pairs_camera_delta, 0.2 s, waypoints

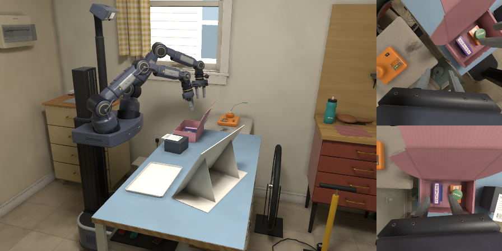R 31 -120 2031, 26 92 30, -16 35 -92, 46. L 93 -212 2178, 8 98 18, -87 16 -47, 44. Base. Camera 776, 1 -94 -34

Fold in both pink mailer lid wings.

R: position x=+6 y=-49 z=-40 rotation rx=+0.3 ry=-5.4 rz=-2.6 grip=-3 | L: position x=+37 y=+12 z=-28 rotation rx=+0.1 ry=+19.8 rz=+7.1 grip=-1 | base forward=+0 left=+0 turn_left=+0.0
